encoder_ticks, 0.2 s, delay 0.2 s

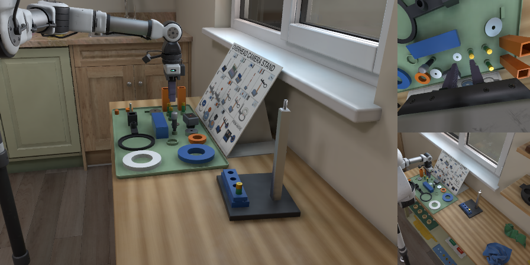R joints -93 89 98 81 89 82 4, 599 465 100, 0 -1 -100, -12 99 -1, 28. Torso joints 685. Base. Camera 630 -788 492, 5 92 -39, 100 -5 1
994,3065,3168,2972,3061,2979,2097,28,685,0,0,2048

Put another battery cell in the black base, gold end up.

996,3050,3180,2930,3072,2961,2094,28,685,0,0,2048
